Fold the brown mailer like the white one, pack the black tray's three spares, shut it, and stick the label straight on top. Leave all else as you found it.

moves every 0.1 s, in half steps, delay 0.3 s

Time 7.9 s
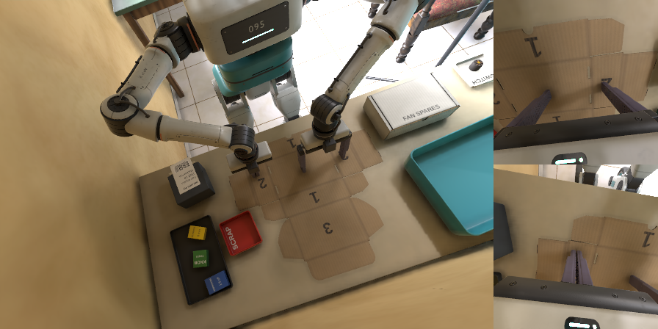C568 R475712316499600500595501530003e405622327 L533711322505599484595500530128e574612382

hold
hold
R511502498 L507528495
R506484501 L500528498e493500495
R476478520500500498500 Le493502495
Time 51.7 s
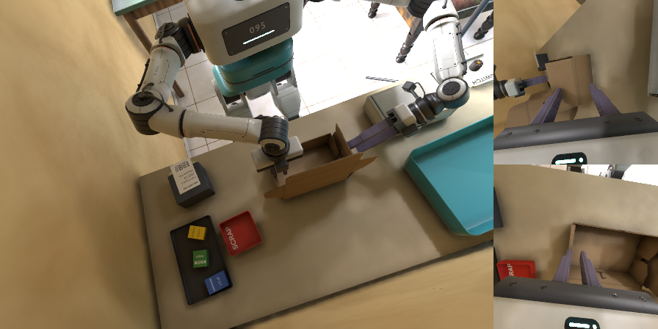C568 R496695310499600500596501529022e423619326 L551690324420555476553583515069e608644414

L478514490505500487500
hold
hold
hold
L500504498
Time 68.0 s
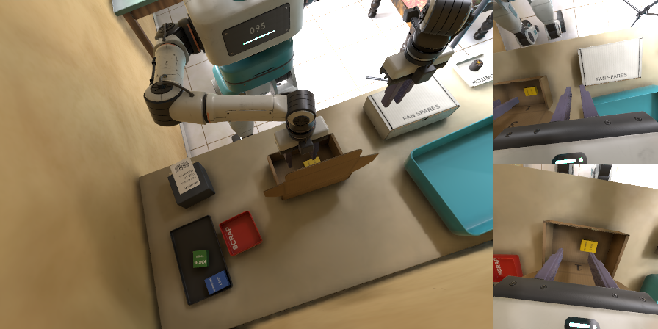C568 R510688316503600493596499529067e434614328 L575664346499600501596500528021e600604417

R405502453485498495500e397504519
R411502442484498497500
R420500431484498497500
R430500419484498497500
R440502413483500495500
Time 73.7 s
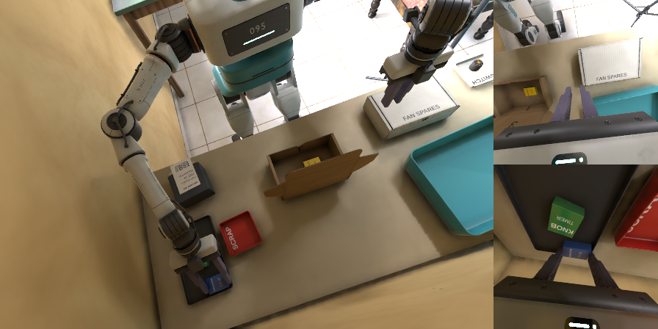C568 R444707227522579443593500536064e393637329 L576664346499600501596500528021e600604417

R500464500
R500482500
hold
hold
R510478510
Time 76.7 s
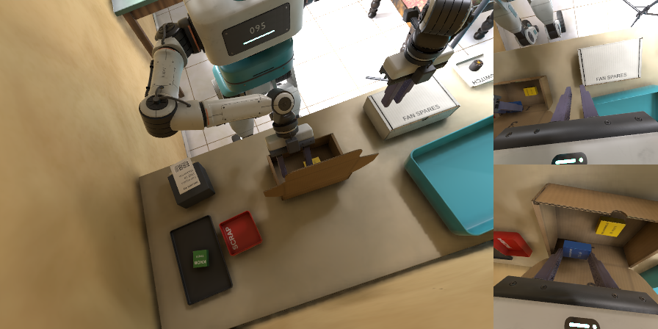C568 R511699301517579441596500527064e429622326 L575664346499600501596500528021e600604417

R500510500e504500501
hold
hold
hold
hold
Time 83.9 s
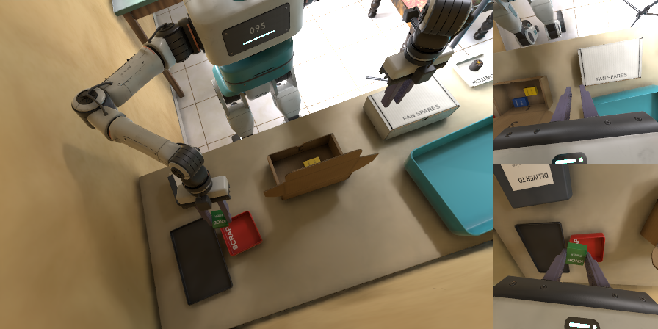C568 R451689275505594466599501516044e383622336 L576664346499600501596500528021e600604417

R576500570500494500500e546480483
R581500567500494500500e559478481
R584498559502494498500e569478481
R587500554502494498500e575482482
R590500552e583488484
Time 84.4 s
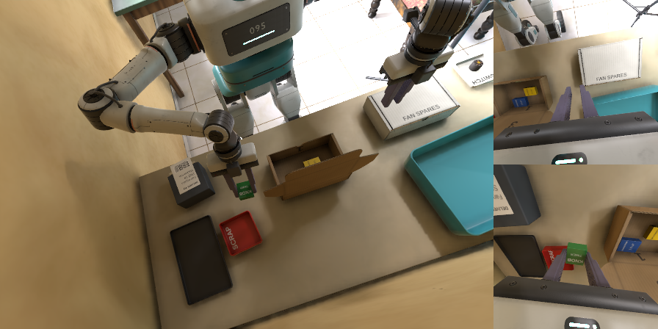C568 R471689295507594466598501521044e392618333 L575664346499600501596500528021e600604417

R590502552500494500500
R590506550500494500500
R581518544500494498500
R550554528
R518584510
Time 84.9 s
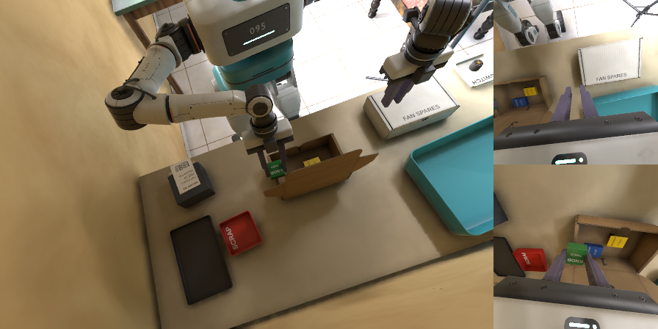C568 R496689310508594467597501526044e414614328 L576664346499600501596500528021e600604417

R502582500
R500562500
R500538500
R500522500500500500509
R500510500
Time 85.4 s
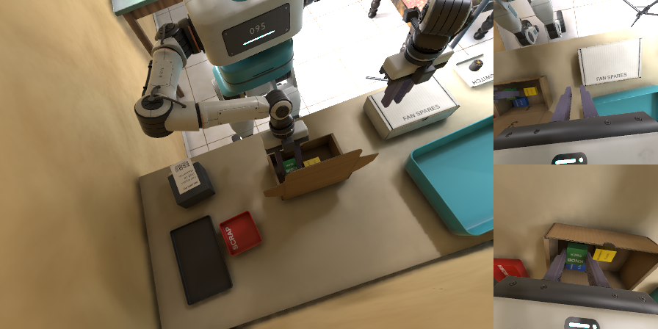C568 R505706315509594467596500528044e427621326 L575664346499600501596500528021e600604417

hold
hold
hold
hold
hold
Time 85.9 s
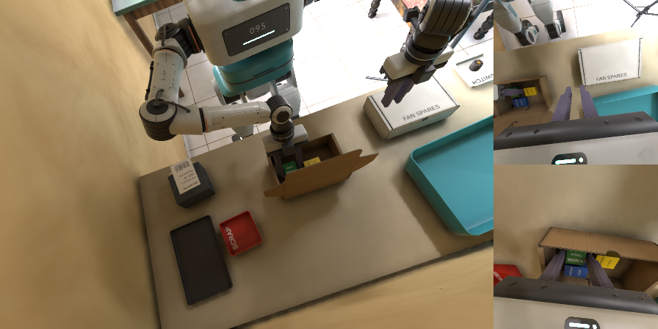C568 R505710315509594467596500528053e428624325 L576664346499600501596500528021e600604417

hold
R500472500
R500442500e493464507
R500416500e490452510
R498400500e487448514
R498392500500498500500
R500392500500496500460
R500392500500496500460
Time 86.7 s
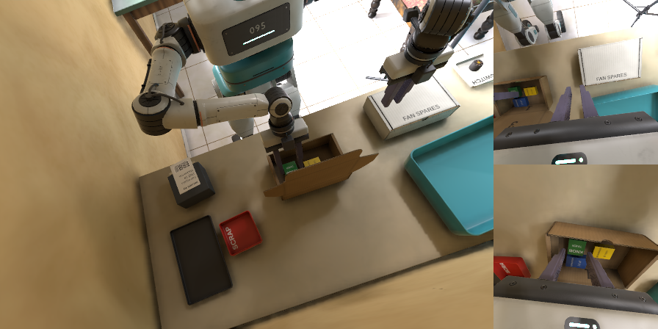C568 R505699315510594467596500528053e426618326 L575664346499600501596500528021e600604417

R500392498500498502460
R501394496500496502500
R503396493500496500460
R511400474500496500474
R519410453500496500500e527470518
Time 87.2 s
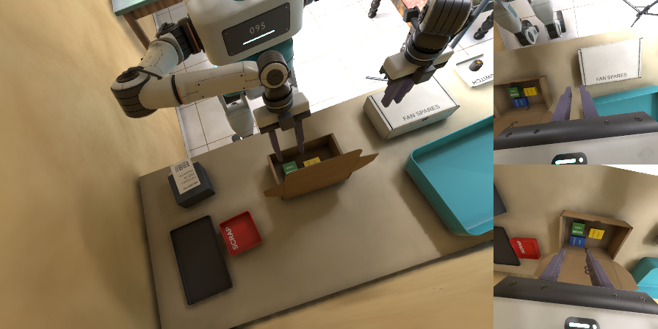C568 R505669315511594467595500530047e423605331 L575664346499600501596500528021e600604417

R527426434500496500500
R532442419500496500500
R534458409498496500500
R537472405498496500500
R531488416498496500500
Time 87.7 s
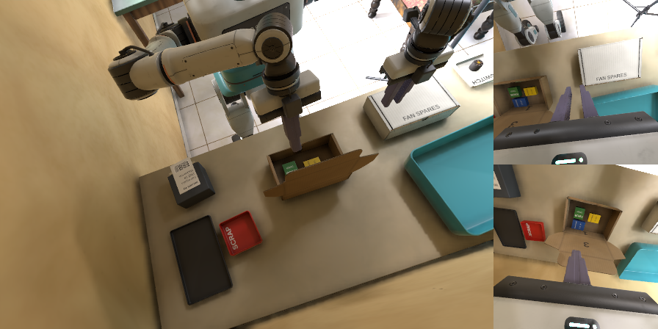C568 R509643306512594468594500534000e428597335 L576664346499600501596500528021e600604417

R526500432
R517504454
R509502477496500499500
R502502490
hold
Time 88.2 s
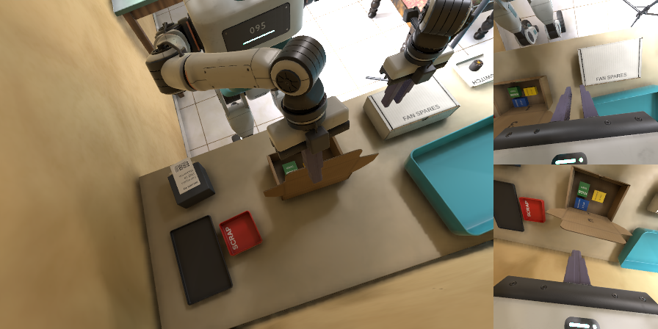C568 R517636283513594470593499538000e448600338 L576664346500600501596500528021e600604417

hold
hold
hold
B499500494
B498500483
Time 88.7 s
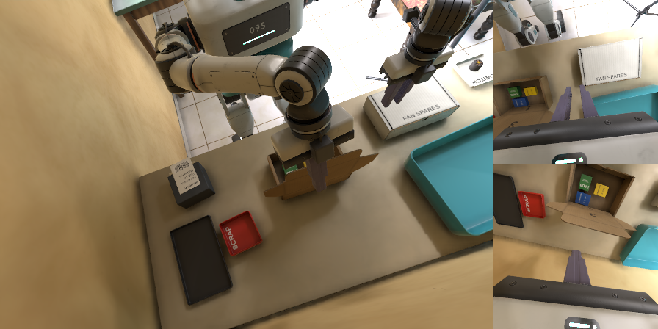C568 R518636280513594468593500538000e450601339 L576664346499600501596500528021e600604417

B497500470
B496500459
R498500500 L496500497 B495500449
R498500500 B494500441
R496500499 B493501434
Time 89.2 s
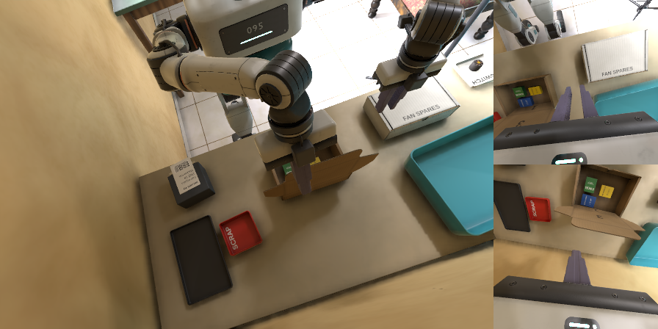C568 R508636279511594468595500532000e445601341 L569664341499600501598501522021e599604411

B493501429
B493501426
B493500425
B493500425
B493500428
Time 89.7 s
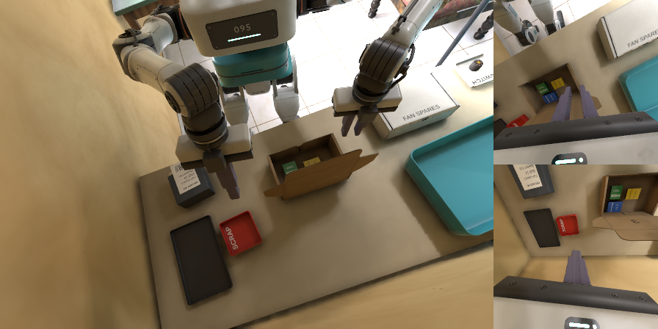C568 R468636279503594466600500508000e423601353 L543664324500600501600500497021e589604386

B493501433
B494501440
B495500448
B496500458
R502500500 B497500469
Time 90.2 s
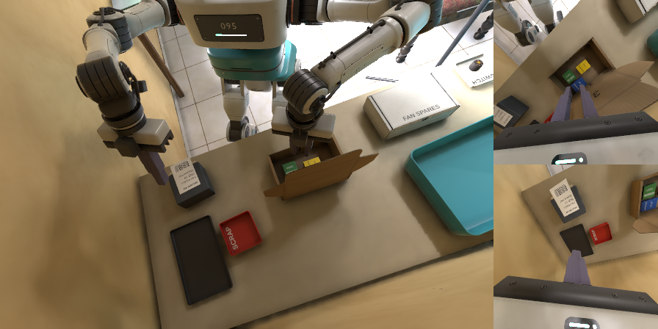C568 R425636290494594466598499480000e401601375 L509664313500600501595500470021e570604360

L502500500 B498500481
R504500499 L504500501
R502500498 B492500506
L502500498 B478500519
B462499532
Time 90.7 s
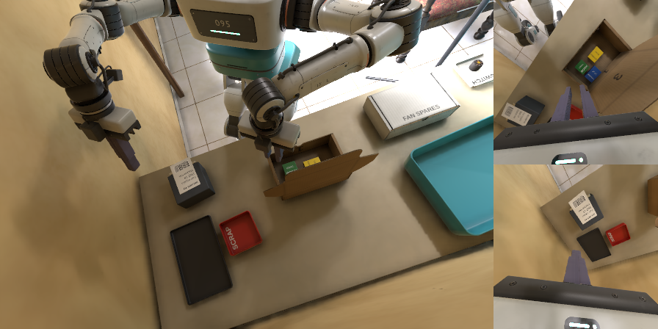C568 R407636300490594467595499468000e393601388 L493664312500600501591500458021e558604349

R505494505 L505496507 B451498541
R504496503 B445498547
B444498547
B449498544
B458498536
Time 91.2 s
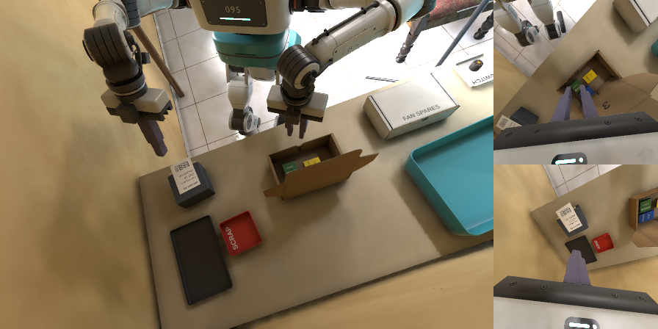C568 R429636310493594467598500479000e404601395 L513664331500600501595500468021e571604371

B471499526
B486499513
R495504495 L497502495 B501500509
R495504495 B513500518
L501504496 B523501535
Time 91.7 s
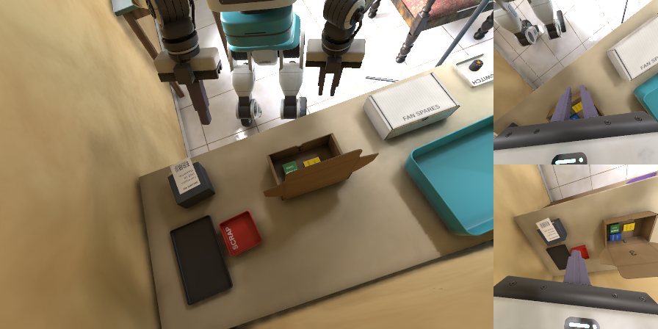C568 R454636328497594465600500492000e419601409 L535664360499600500598501482021e588604410

R509502498 L506502499 B530501551
B535502561
B538502566
R500500500 B538503565
B535502560
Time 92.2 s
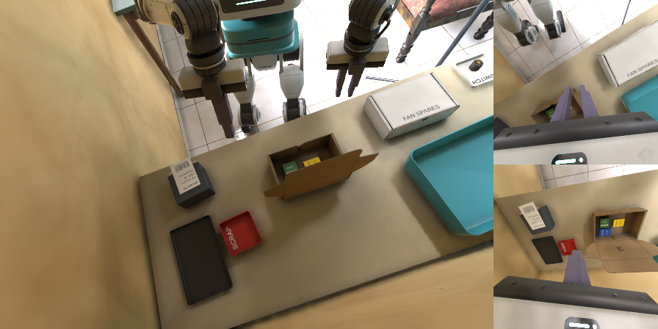C568 R473636314502594466600499505000e426601395 L549664357500600501600500494021e594604414

B529502550
R498498502500498500500 B521501536
B511500519
L498500500
R496498501 L496498499
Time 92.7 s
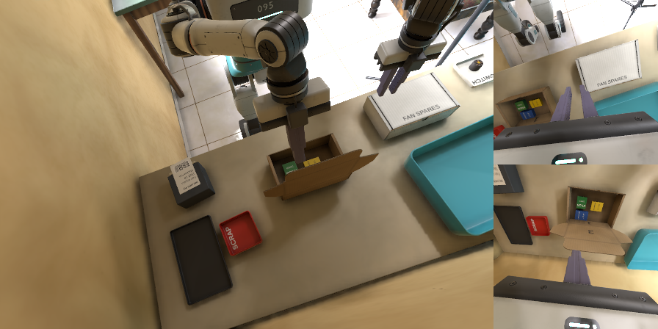C568 R511637296509594467596500527000e449601365 L576664355499600501599501516021e608604422

hold
R500500500
hold
R500500500500502500500
hold
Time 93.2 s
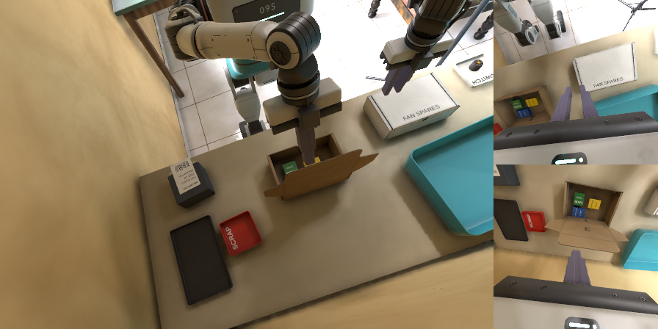C568 R514636296510594468596500529000e452601361 L578664355499600501598500518021e609604423

R500500500
hold
hold
R496518497
R493536495
R493536495
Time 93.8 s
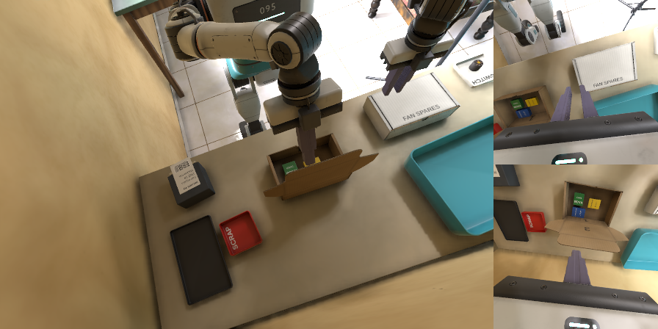C568 R514636296510594467596500528000e453601361 L578664355499600501598500518021e609604423

R494524497
R498520498
R500520502
R491518525
R484522550
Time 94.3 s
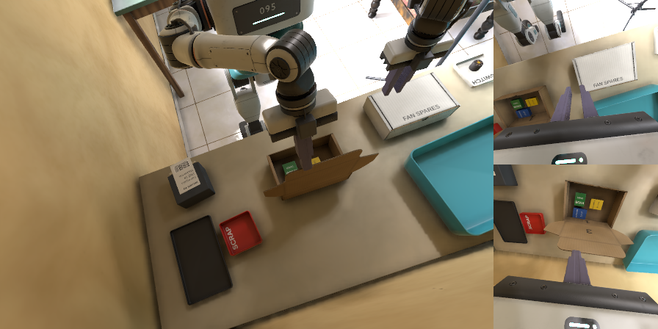C568 R513643295510594467596500528000e448603358 L578664355499600501598500518021e609604423

R483528558
R483532556
R484540550
R485548544
R490560533
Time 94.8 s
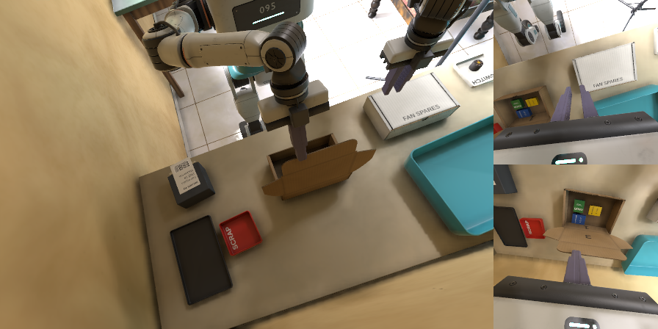C568 R510645303510593466596500528000e438603357 L578664355499600500598500518021e609604423

R494566521
R496562509
R500554502
R502550488
R505544483
